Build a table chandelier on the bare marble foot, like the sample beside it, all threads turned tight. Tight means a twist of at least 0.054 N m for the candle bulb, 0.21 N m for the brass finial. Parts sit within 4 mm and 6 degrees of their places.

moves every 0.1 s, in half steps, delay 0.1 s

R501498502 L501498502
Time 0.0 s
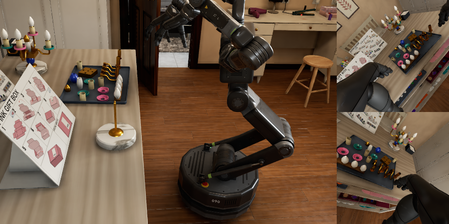C532 R497639655500600500402500519096t515488623i521606624m504606625r487607622l472604602e537599728 L512617579500600500598500481096t515512623i521394624m504394625r487393622l472396602e588603526

R501500502
L499500502
Re501494498 Le500496494
R499500502e501488498 Le500490492
Re502482499 L501498502e503486490
Re502482499 Le501488490
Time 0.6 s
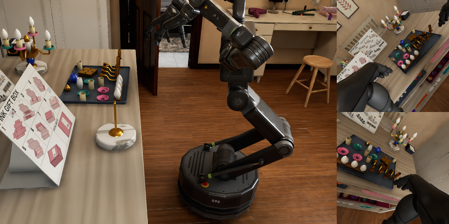C532 R496639655500600500402500519096t515488623i521606624m504606625r487607622l472604602e537597728 L512617578500600500598500481096t515512623i521394624m504394625r487393622l472396602e588601525

Re502480499 Le499486487
Re502476499 Le500482485
Re502474499 Le500480485
Re502474499 Le499482487
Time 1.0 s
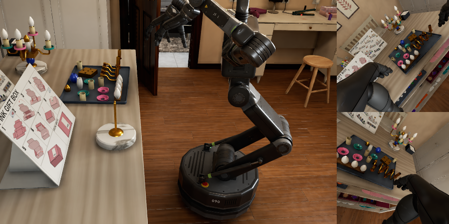C532 R496639655500600500402500519096t515488623i521606624m504606625r487607622l472604602e538593729 L512617579500600500598500481096t515512623i521394624m504394625r487393622l472396602e588598523

Re501476498 Le499484487
Re501476498 Le499482487
Re501472498 Le501480488
Re501472496 Le503478490
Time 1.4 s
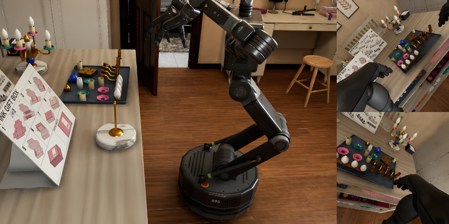C532 R496639655500600500402500519096t515488623i521606624m504606625r487607622l472604602e538587729 L512617578500600500598500481096t515512623i521394624m504394625r487393622l472396602e588594520

Re499474496 Le504478493
R501498502e499478496 Le506474493
Re497478495 Le508472494
Re497480495 L501496502e509472496
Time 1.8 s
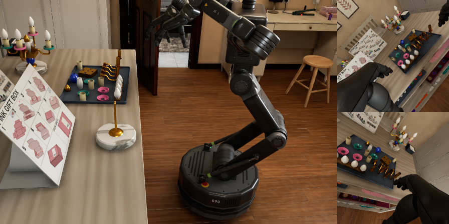C532 R497639655500600500402500519096t515488623i521606624m504606625r487607622l472604602e538583728 L512617578500600500598500481096t515512623i521394624m504394625r487393622l472396602e589589519

Re497484495 Le509474498
R501498502 Le508478500
hold
Re499494496 Le504488501
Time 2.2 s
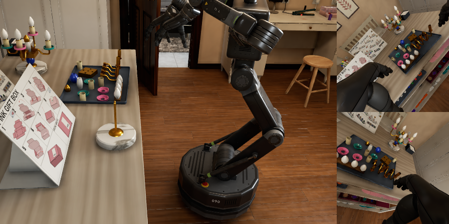C532 R497639655500600500402500519096t515488623i521606624m504606625r487607622l472604602e538580728 L512617578500600500598500481096t515512623i521394624m504394625r487393622l472396602e590584519

hold
hold
hold
hold
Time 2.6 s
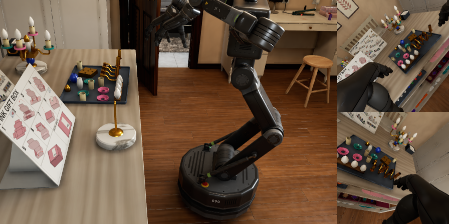C532 R497639655500600500402500519096t515488623i521606624m504606625r487607622l472604602e538580728 L512617578500600500598500481096t515512623i521394624m504394625r487393622l472396602e591583519

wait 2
Ri501500500r500489501l500498501
Ri502500500m501500500r500458494l502476507
Ri502500500m502500500r502437467l506446496
Rm502500500r503449447l507439468
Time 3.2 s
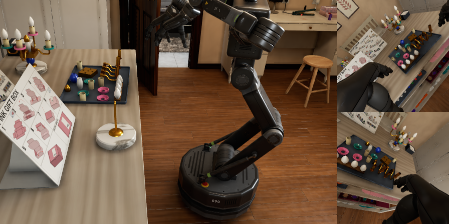C532 R497639655500600500402500519096t515488623i522605624m504606625r487577620l473589608e538580728 L512617578500600500598500481096t515512623i521394624m504394625r487393622l472396602e591583519

Rr502477457l505461455
Rl501488464
Rr500500496l500500486
Ri501498501r500501495l500501494
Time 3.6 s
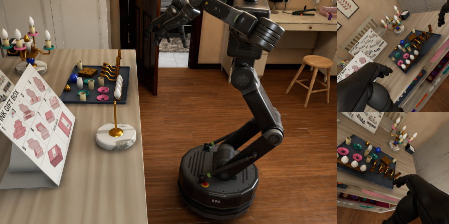C532 R497639655500600500402500519096t515488623i523606624m506606625r490540571l478538564e538580728 L512617578500600500598500481096t515512623i521394624m504394625r487393622l472396602e591583519

Rt500506501i500491501m500494500 L509494505500504500500
Rt500511501i500486501m500488500 L522490504500510500500
Rt500511501i500488500m500488500r500500499 L540490505500520500500
Rt500512500i500491500m500488500 L555494505500528500500
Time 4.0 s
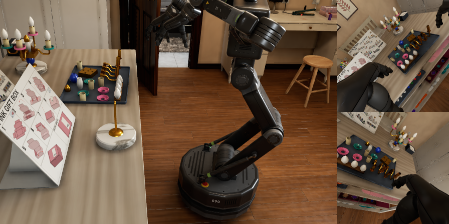C532 R496639655500600500402500519085t515496624i523594626m506598625r490541566l478539560e538580728 L515616579500600500597500477096t515512623i521394624m504394625r487393622l472396602e595583519

Rt500506500i500496500m500495500 L565498506500532500500
Rt500505500i500497500m500495500 L565502506500534500500
Rt500505500m500498500l501500499 L555502505500530500500
Rt500515500i500494500m500493499r500500498l501501498 L540502505500522500500
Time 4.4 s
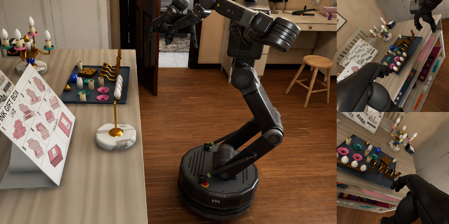C532 R497639655500600500402500519069t515505624i523587626m506589625r490540566l478539560e538580728 L527617579500600500590500456096t515512623i521394624m504394625r487393622l472396602e609584520

Rt500503500i500499500m500498500r500500499l500501500 L524502505500512500500
Rt500498500r500499500
Rr500500501l500500501
hold
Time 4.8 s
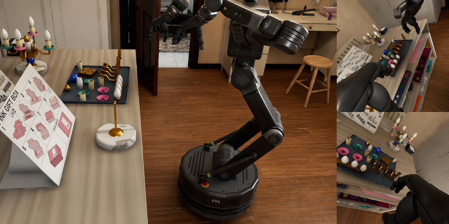C532 R497639655500600500402500519062t515509624i523586626m506586625r490540566l478540560e538580728 L531617580499600500586501449096t515512623i521394624m504394625r487393622l472396602e612586521

hold
hold
hold
L501496504
R499498504
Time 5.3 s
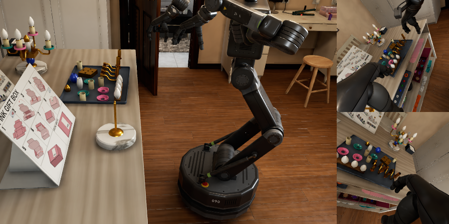C532 R497639655500600500402500519064t515507624i523586626m506587625r490540566l478539560e538580728 L531617580499600500586501449096t515512623i521394624m504394625r487393622l472396602e612585521

hold
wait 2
B501500501
B504500507
B510501517
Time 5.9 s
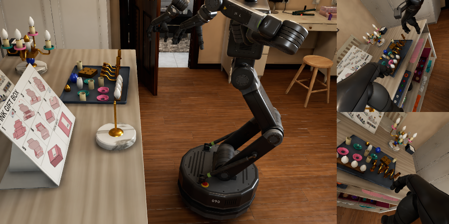C532 R497639655500600500402500519064t515507624i523586626m506587625r490540566l478539560e536579728 L531617580499600500586501449096t515512623i521394624m504394625r487393622l472396602e612585521

B516502530
B523502541
B529503552
R497500503 L495498502 B534504560
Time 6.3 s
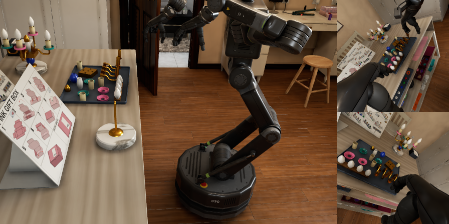C532 R489639645500600500400500509064t515507624i523586626m506587625r490540566l478539560e519580720 L532617573499600500591501458096t515512623i521394624m504394625r487393622l472396602e618585523

B538505567
B541506573
B543506577
B544506579
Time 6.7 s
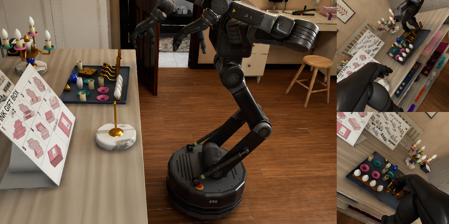C532 R476639622500600500401500489064t515507624i523586626m506587625r490540566l478539560e490579700 L532617560499600500597501477096t515512623i521394624m504394625r487393622l472396602e628586529

B544506579
B543506576
B541506573
B538505568
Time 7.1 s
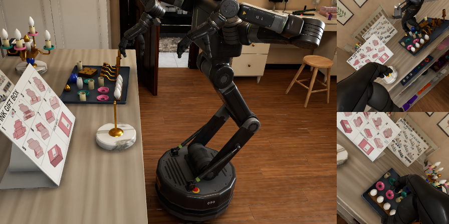C532 R468639593500600500406500466064t515507624i523586626m506587625r490540566l478539560e463579673 L536617546499600500600501500096t515512623i521394624m504394625r487393622l472396602e637586538

B534505561
B529504552
B523503542
B516501530
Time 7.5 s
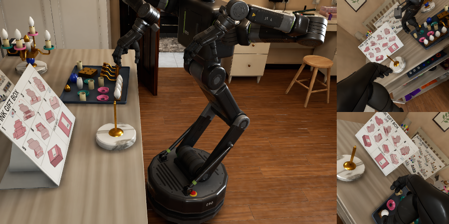C532 R466639570500600500413500450064t515507624i523586626m506587625r490540566l478539560e449579651 L541617535500600500598500518096t515512623i521394624m504394625r487393622l472396602e642586545

B510501519
hold
hold
hold
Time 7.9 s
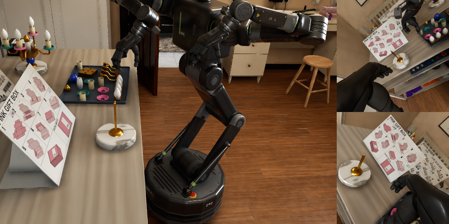C532 R467639564500600500416500446064t515507624i523586626m506587625r490540566l478539560e446579646 L544617533500600500598500522096t515512623i521394624m504394625r487393622l472396602e643585546

hold
hold
hold
E490502
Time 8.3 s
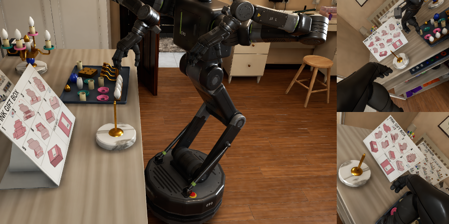C532 R467639565500600500416500446064t515507624i523586626m506587625r490540566l478539560e447579646 L544617534499600500598501522096t515512623i521394624m504394625r487393622l472396602e643585546

E466506
E432511
E401516
E383519
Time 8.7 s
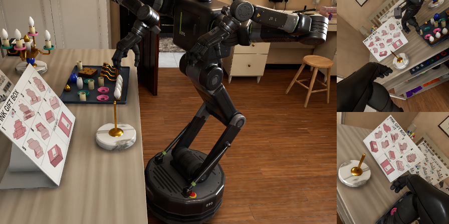C532 R467639565500600500416500446064t515507624i523586626m506587625r490540566l478539560e447579646 L544617534499600500598501522096t515512623i521394624m504394625r487393622l472396602e643585546

E383520
E401517
E435511
hold
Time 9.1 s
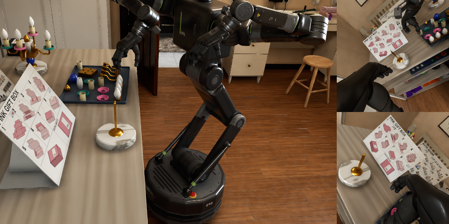C532 R467639565500600500416500446064t515507624i523586626m506587625r490540566l478539560e446579646 L544617534499600500598501522096t515512623i521394624m504394625r487393622l472396602e643585546

hold
hold
hold
hold
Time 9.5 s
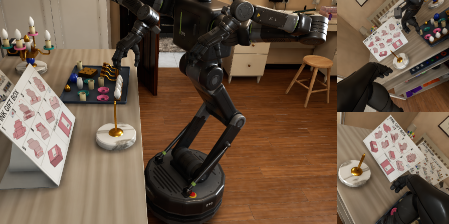C532 R467639565500600500416500446064t515507624i523586626m506587625r490540566l478539560e446579646 L544617534499600500598501522096t515512623i521394624m504394625r487393622l472396602e643585546

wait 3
R502502501499502496500
R508504502497504489500e499500502
R516508503496506480500e499500502
R522510503494510473500e496502507
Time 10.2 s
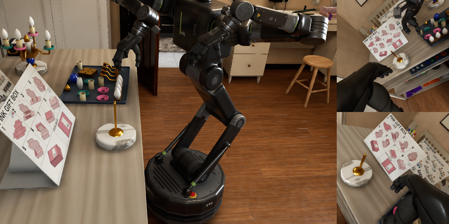C532 R469640565507600499415505448064t515507624i523586626m506587625r490540566l478539560e446579647 L544617533499600500598501522096t515512623i521394624m504394625r487393622l472396602e643586546

R529510501494514467500e496502507
R535510501492518460500e495502509
R542508501492520453500e492506512
R549504499492526447500e491506514
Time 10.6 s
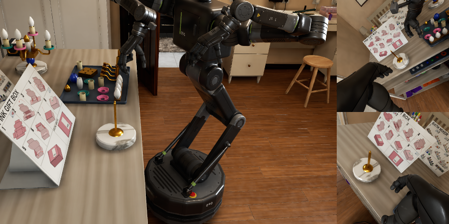C532 R477642564532594492413526458064t515507624i523586626m506587625r490540566l478539560e445580649 L544617534499600500598501522096t515512623i521394624m504394625r487393622l472396602e643585546

R554496497491532438500e491506516
R554486495491536432500e489506520
R556476491493542426500e489506520
R551464487494548420500e489510522
